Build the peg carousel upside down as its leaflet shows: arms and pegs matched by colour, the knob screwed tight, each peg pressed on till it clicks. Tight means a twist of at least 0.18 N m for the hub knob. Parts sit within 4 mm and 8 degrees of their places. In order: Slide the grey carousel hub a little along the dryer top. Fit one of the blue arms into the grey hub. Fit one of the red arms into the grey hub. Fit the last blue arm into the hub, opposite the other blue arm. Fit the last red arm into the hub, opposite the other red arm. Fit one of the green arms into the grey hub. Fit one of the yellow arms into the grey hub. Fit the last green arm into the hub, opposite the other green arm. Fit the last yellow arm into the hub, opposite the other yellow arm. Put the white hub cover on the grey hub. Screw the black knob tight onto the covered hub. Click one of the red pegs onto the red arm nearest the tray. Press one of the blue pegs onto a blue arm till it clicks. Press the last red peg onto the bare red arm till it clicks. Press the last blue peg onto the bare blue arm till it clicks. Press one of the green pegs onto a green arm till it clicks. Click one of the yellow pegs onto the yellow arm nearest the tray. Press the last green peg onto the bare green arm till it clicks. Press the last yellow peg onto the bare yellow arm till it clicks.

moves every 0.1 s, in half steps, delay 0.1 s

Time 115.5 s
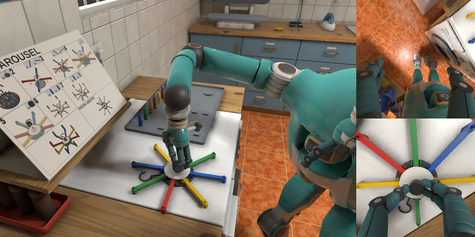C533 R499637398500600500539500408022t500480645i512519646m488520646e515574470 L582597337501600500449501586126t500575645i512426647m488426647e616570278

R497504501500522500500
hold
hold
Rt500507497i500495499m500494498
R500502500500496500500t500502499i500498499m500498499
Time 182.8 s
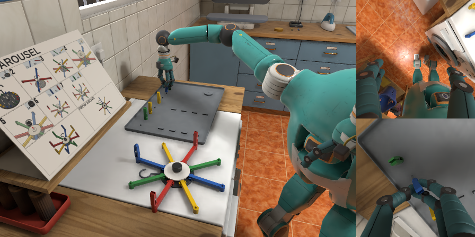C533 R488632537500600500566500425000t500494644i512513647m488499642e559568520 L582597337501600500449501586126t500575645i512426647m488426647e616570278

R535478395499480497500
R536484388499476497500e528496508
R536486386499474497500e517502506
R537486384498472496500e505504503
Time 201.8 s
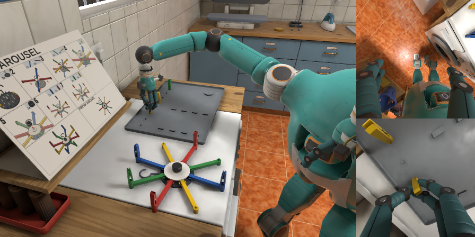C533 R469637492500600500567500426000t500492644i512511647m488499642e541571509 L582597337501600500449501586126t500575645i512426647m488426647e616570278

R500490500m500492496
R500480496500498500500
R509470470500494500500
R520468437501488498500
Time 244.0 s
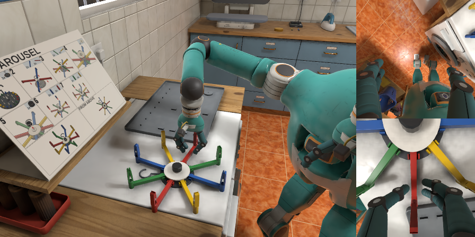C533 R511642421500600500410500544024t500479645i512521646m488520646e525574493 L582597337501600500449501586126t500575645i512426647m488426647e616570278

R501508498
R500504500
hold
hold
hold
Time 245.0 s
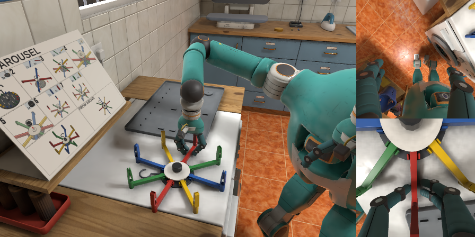C533 R511644421500600500410500544017t500483645i512517646m488516646e525573493 L582597337501600500449501586126t500575645i512426647m488426647e616570278

Rt500506498i500496499m500496499
Rt500502500i500498500m500498500
Rt500505498i500496499m500496498
Rt500509496i500493497m500492497
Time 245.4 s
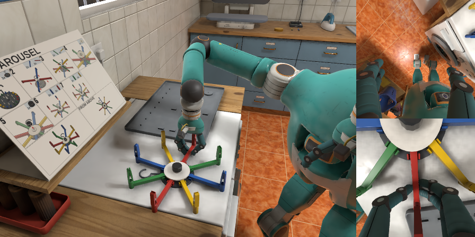C533 R511644421500600500410500544011t500486645i512514646m488514646e525573493 L582597337501600500449501586126t500575645i512426647m488426647e616570278

Rt500510496i500493497
Ri500494498
Rt500508497
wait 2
Rt500504499i500497499m500497499
R500498500t500501500i500500499m500499500
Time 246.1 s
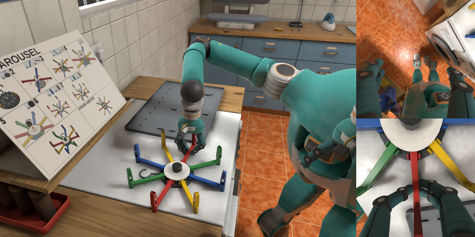C533 R511644421500600500410500544008t500488644i512513645m488513646e525573493 L582597337501600500449501586126t500575645i512426647m488426647e616570278

Rt500499500i500502500m500502500
R500492500t500497500i500503500m500503500
R500470500t500496499i500504500m500504499
R500444500t500491500i500508500m500508500
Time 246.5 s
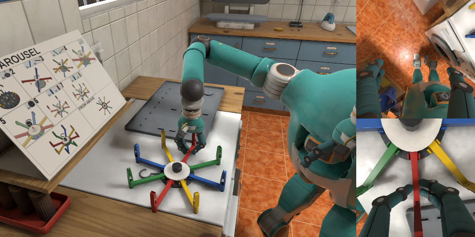C533 R511642421500600500410500544012t500485644i512515645m488515646e525573493 L582597337501600500449501586126t500575645i512426647m488426647e616570278

R500422500t500489501i500509501m500510501
R502410501i500508501
R507406493
R516410482t500497500
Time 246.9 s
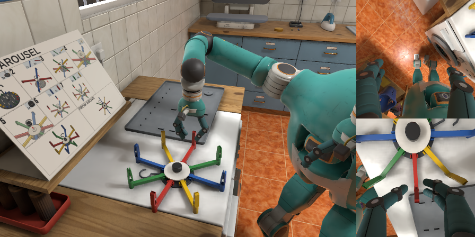C533 R512624421500600499410500544032t500475645i512524646m488524646e527569493 L582597337501600500449501586126t500575645i512426647m488426647e616570278

R535428463
R552446447t500499500i500501500m500501500e478478449
R555464442e478476444
R552474447
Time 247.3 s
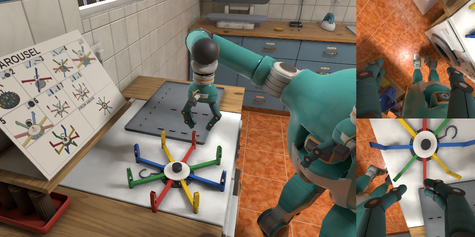C533 R520610411500600499410500544035t500473645i512525646m488525647e524565486 L582597337501600500449501586126t500575645i512426647m488426647e616570278

R542482458
R529488469500500500500
R516494482
hold
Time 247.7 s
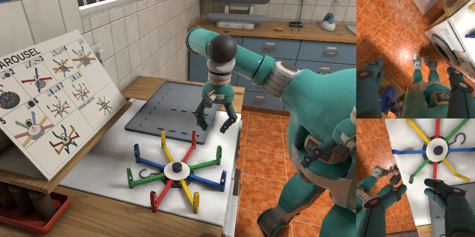C533 R528606403500600500410500544036t500473645i512526646m488526647e520562476 L582597337501600500449501586126t500575645i512426647m488426647e616570278

hold
hold
hold
hold
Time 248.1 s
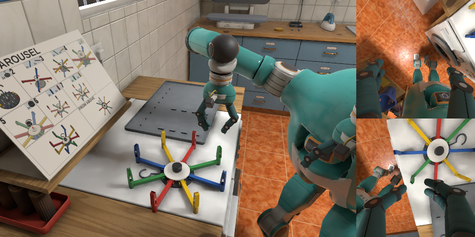C533 R529606403500600500410500544036t500473645i512526646m488526647e520561475 L582597337501600500449501586126t500575645i512426647m488426647e616570278

hold
hold
hold
hold
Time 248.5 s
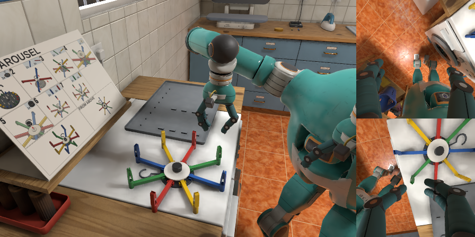C533 R529606403500600500410500544036t500473645i512526646m488526647e520561475 L582597337501600500449501586126t500575645i512426647m488426647e616570278

hold
hold
hold
hold
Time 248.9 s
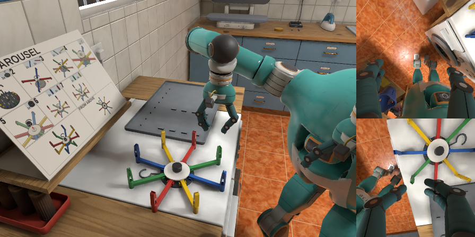C533 R529606403500600500410500544036t500473645i512526646m488526647e520561475 L582597337501600500449501586126t500575645i512426647m488426647e616570278

done
